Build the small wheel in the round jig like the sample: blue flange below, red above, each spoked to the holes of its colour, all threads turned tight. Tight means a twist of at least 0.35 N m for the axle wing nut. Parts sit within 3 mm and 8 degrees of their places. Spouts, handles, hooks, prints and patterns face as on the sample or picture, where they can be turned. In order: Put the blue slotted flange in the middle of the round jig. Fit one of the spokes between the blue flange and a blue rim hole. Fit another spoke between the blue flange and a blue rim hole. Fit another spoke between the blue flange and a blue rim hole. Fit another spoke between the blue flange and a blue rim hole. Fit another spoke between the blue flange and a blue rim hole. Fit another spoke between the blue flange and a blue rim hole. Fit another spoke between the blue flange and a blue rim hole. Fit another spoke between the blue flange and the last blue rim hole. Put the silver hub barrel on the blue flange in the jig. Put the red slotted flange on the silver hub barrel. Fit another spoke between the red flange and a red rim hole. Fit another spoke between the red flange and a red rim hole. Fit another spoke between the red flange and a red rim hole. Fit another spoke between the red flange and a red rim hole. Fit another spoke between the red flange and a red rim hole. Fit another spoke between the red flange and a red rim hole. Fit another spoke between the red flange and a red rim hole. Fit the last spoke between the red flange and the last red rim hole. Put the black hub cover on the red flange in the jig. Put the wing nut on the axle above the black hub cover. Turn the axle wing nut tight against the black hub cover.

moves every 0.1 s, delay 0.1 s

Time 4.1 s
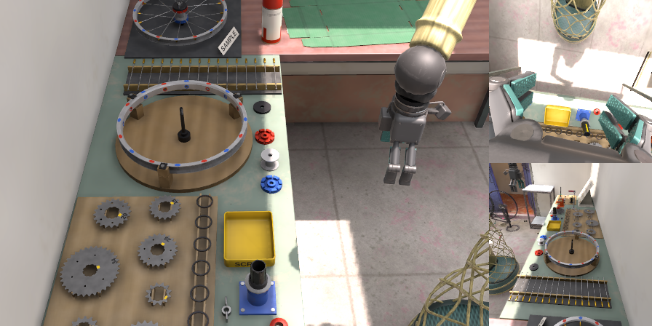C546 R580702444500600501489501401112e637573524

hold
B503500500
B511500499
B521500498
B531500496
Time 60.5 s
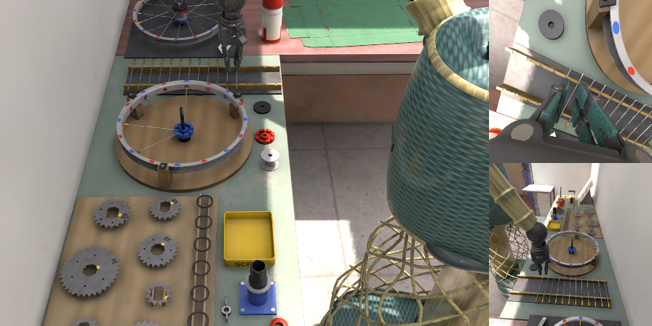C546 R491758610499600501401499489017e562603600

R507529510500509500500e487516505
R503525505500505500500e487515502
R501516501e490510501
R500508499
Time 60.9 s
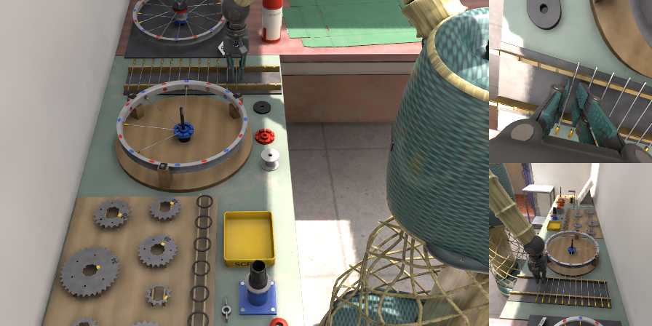C546 R493769613500600501400500498017e557609602

hold
R501500499
hold
hold
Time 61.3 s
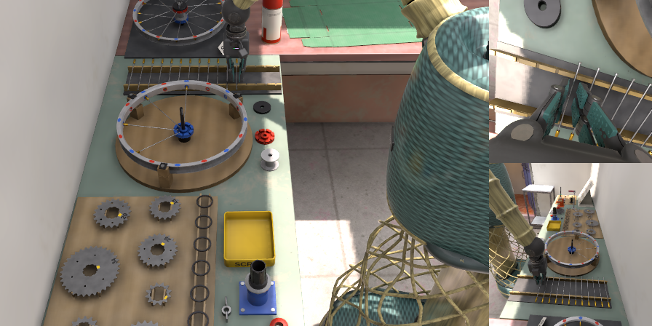C546 R493770613500600501400500498017e556610602

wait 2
R500503500
R499507501
R499508501
R500506500
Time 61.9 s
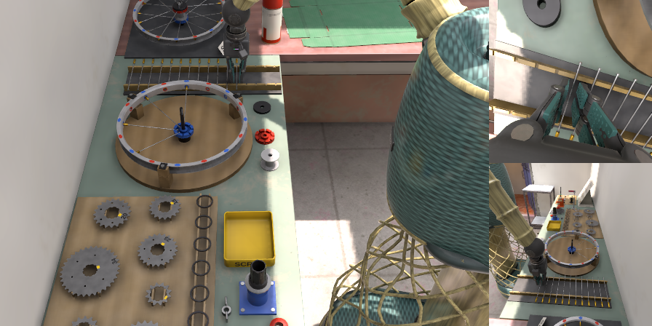C546 R493772614500600501400500498017e554611602

R501503499
hold
hold
R500500499500500501483
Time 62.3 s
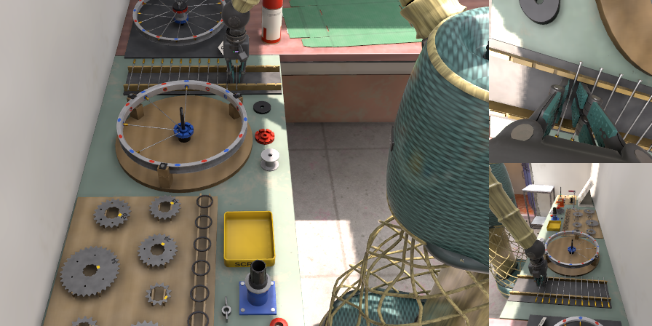C546 R493773614500600501400500498017e554612602

R500500500
hold
hold
hold
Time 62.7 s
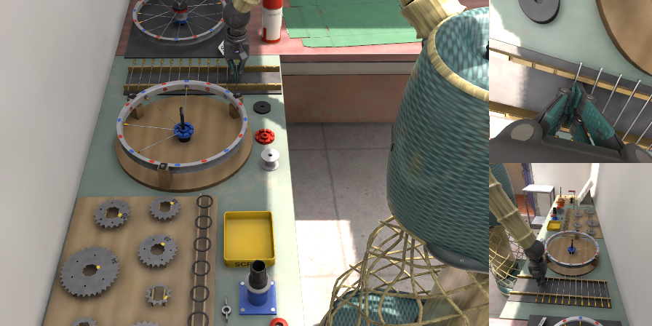C546 R493773614499600501400499498001e554612602

hold
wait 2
R500495499
R500489498500499500500
R499478495500496499500
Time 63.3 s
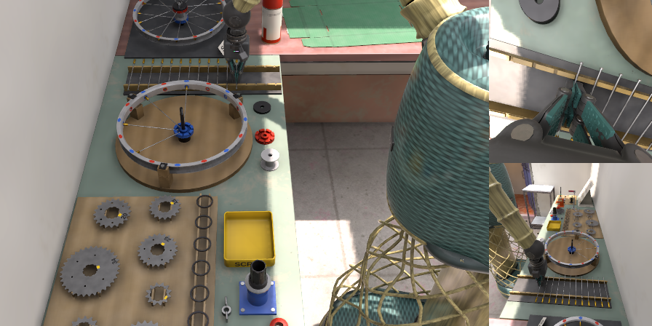C546 R493773614499600501400499498001e555611602

R497470491501491499500e515483496
R492466483501482500500
R489468474500474501500
R486475466500466500500
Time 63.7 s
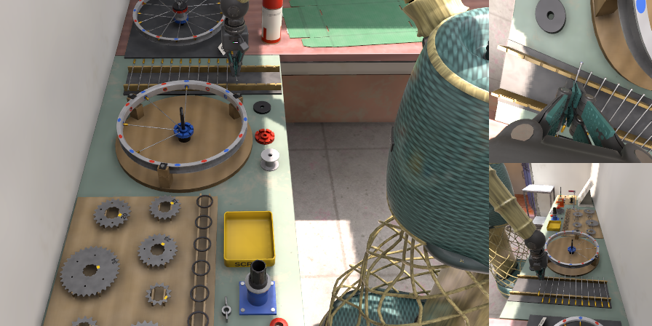C546 R491759608499600502403499478001e562603600

R484483461501459500500e504498501
R482488459501457501500e501503504
R482491459500456501500e499506506
R482492458500456501500e497509507
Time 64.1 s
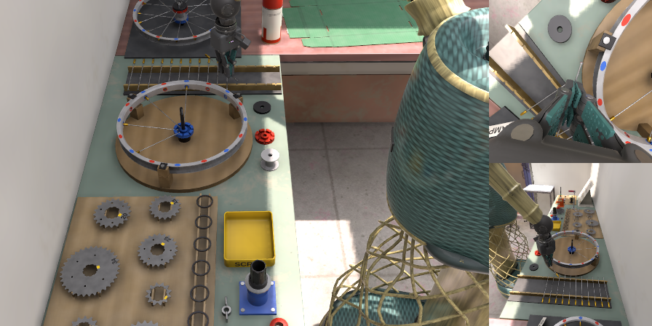C546 R484752591498600502433500425001e563603601

R482492457500456502500e496511508
R482492458500456502500e494513508
R482491459499456502500e493514508
R482492459499456501500e490516507
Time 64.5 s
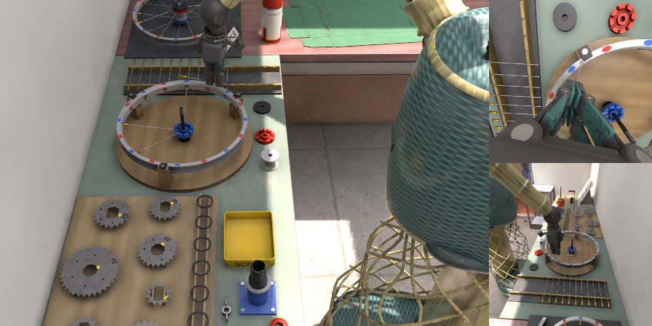C546 R476749572495600501495500400001e560608603

R482492458499456501500e488517505
R482492457499456502500e486518504
R482492458499456502500e485519503
R483493459499456501500e482520500
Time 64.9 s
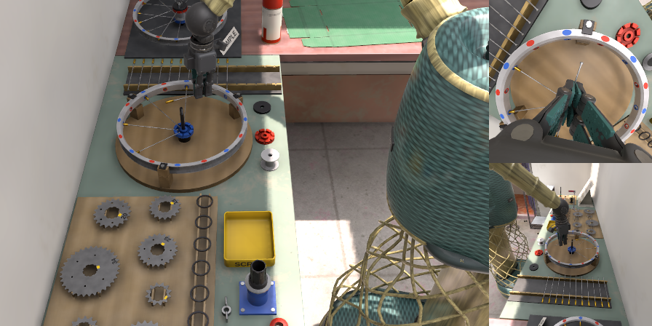C546 R468745554495600497559500419001e553616604

R483497459499456501500e479521497
R484505462499459501500e476522494
R486515466499464501500e475524492
R489528474498473501500
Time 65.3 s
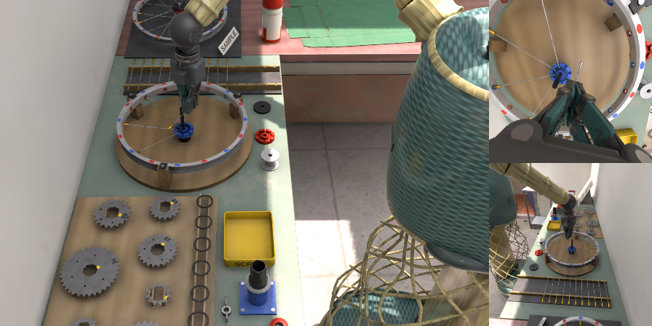C546 R461746537498600494595500470001e542625601

R493536483499482501500
R496537491499491501500
R499531496e487518497
R501520499500499500500
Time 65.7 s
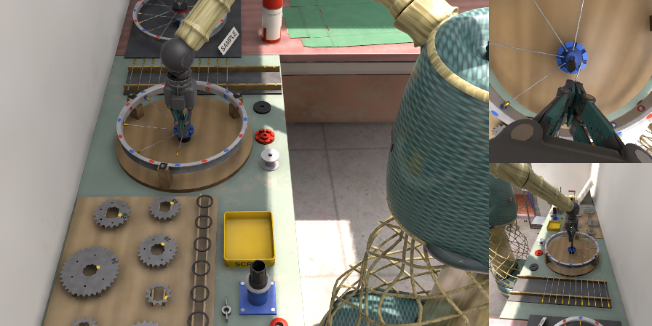C546 R458761530500600492600500493001e534635598

R501511501
R500504500
hold
hold
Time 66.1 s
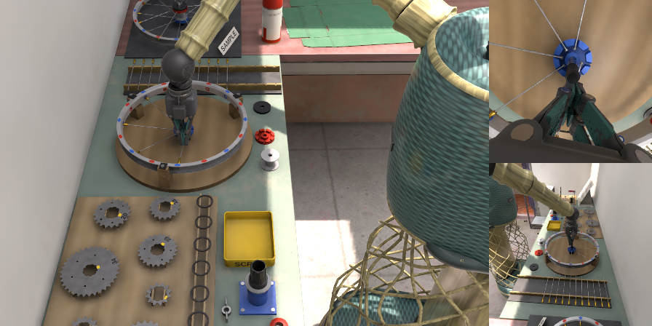C546 R458765530500600492600500494001e533637598

hold
hold
R500500499
R499500497
R499500495499499501500
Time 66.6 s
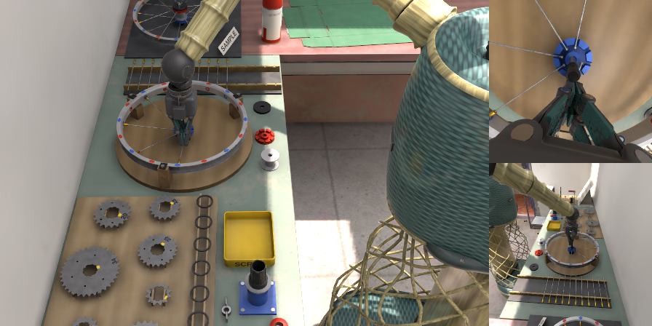C546 R458765529500600492600500494001e533637597

R499500494499498501500
R498500495499498500500
R498500495499498500500
R497500495499498500500
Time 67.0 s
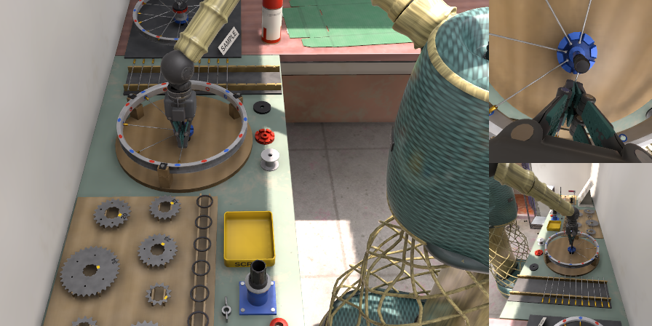C546 R457765528500600491600500497001e532637597

R497500496499497500500
R497501497499497500500
R498502497498498500500
R499503498497498500500
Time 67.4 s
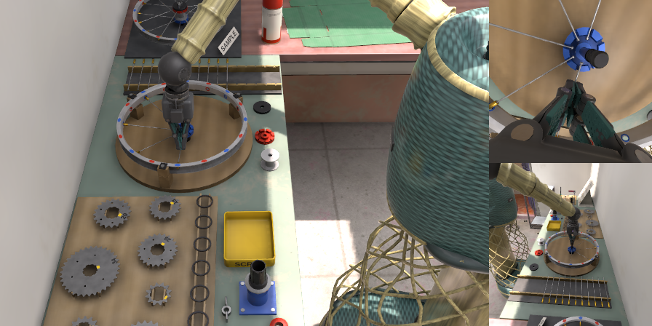C546 R456766526500599489600500501001e531639597

R500504500496499500500
R500504501
hold
hold
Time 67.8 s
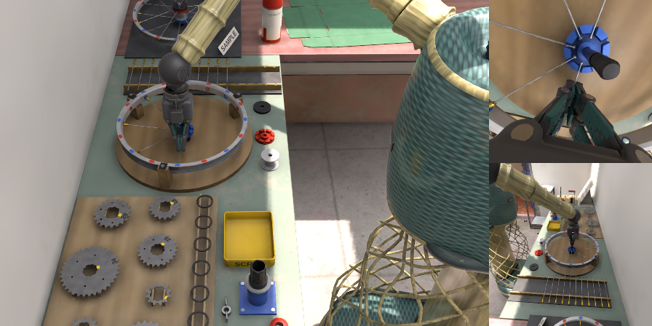C546 R456767526500599485600500502001e532642600

hold
hold
R500500499500500500511
hold
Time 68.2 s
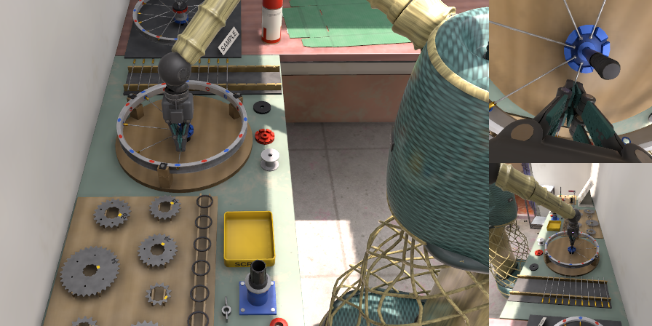C546 R456767526500599485600500502006e532642599

hold
R500499500
hold
hold
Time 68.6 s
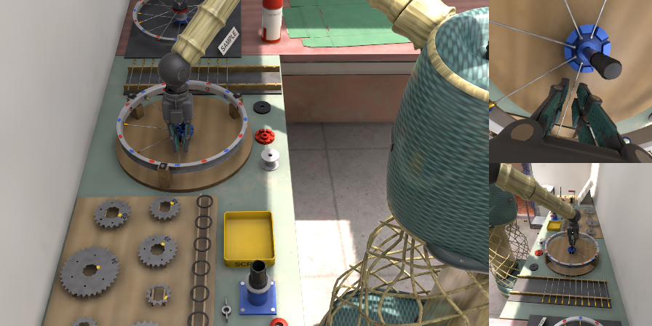C546 R456767526500599485600500502017e532642599

hold
R500495499
R501489499
R501478500e508491505
R501468501500501500500e512486506
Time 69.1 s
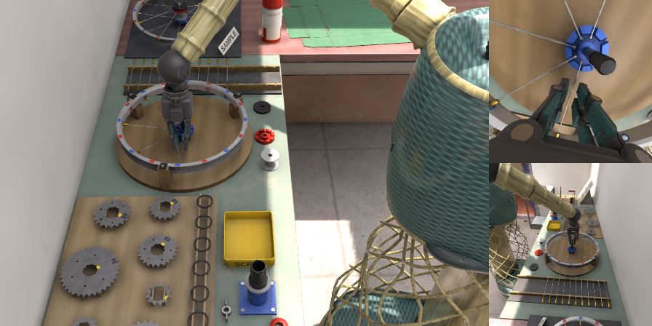C546 R456764526500599485600500502017e533640600

R502459505500506500500e517479507
R504456510500512500500e522474508
R507461519501520500500e525472509
R510472527502529499500
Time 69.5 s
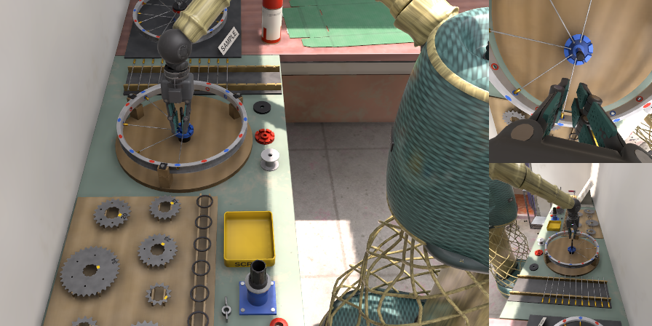C546 R457746529498599485599501488017e543629604

R512487534501536498500
R513498539501541498500e524477505
R514504541502543498500e520478501
R514506541502543498500e517478497
